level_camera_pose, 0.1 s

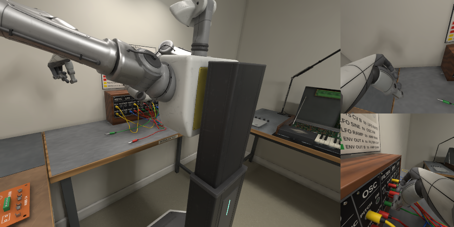R -177 317 1132, -22 80 55, 74 -23 63, 0, tips 18 39 122, 19 62 124, 7 48 67, -11 47 59. L -464 116 717, 9 97 24, 93 0 -36, 5, tips 17 -35 122, 18 -66 124, 7 -47 80, -11 -43 71. Base. Camera 451, 2 32 95, 100 -6 0
R456579533478580555574477563000t500500500i500500500m500500500r500500500 L384529429509597524593500464005t500500500i500500500m500500500r500500500 B500500500

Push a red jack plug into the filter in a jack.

Rt501513494i502487493m499501500r500500501
